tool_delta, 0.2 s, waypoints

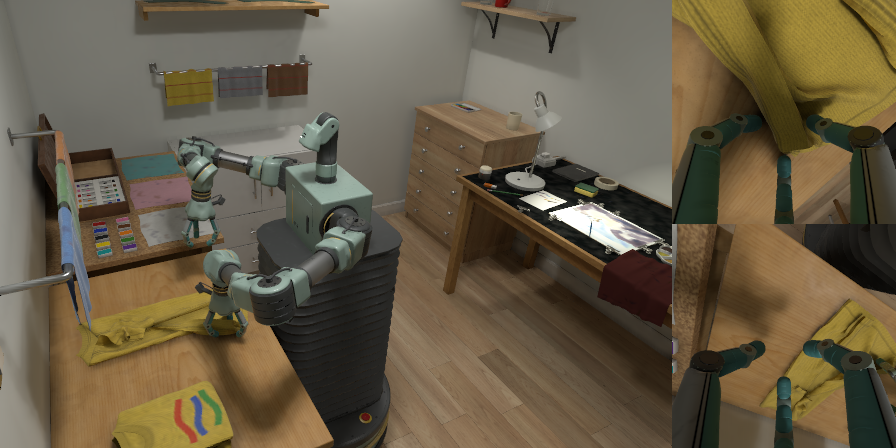R -406 862 1344, -13 99 -5, 44 1 -90, 50, tips 0 -33 147, 29 17 147, -28 16 147. L -271 998 1085, -1 100 7, -5 -7 100, 58, tips 0 37 147, 32 -19 146, -32 -18 146. Base. Camera 1822, 2 50 86, 100 -4 0

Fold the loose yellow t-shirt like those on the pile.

R500500500500500500501t500499501i500500500m500500500 L500500505500500500501t500500500i500500500m500500500 B500500500
